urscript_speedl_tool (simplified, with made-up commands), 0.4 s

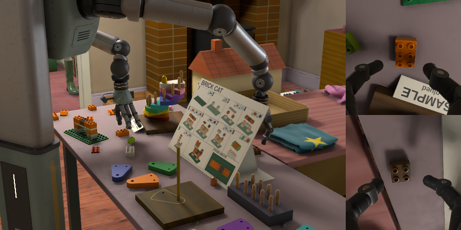R 309 707 1767, -7 100 -2, -94 -7 -34, 53, tips 0 -36 145, 23 102 129, 0 35 146, -23 102 129. L -208 705 1970, 4 100 -7, -53 8 85, 54, tips 0 36 145, 23 -102 129, 0 -35 146, -23 -100 131. Base. Camera 757, 0 32 95, 100 1 0

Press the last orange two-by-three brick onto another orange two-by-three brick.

right: speedl(in_tool([0.000, 0.000, 0.000, 0.00, 0.00, 0.00]), a=5)
right: rq_move(146)
right: set_thumb([0.000, 0.000, 0.000])
right: set_index([0.000, 0.000, 0.000])
right: set_middle([0.000, 0.000, 0.000])
right: set_ring([0.000, 0.000, 0.000])
left: speedl(in_tool([-0.001, 0.000, 0.012, 0.00, 0.01, -0.07]), a=5)
left: rq_move(146)
left: set_thumb([0.000, 0.000, 0.000])
left: set_index([0.000, 0.000, 0.000])
left: set_middle([0.000, 0.000, 0.000])
left: set_ring([0.000, 0.000, 0.000])
set_base([0.000, 0.000, 0.000])
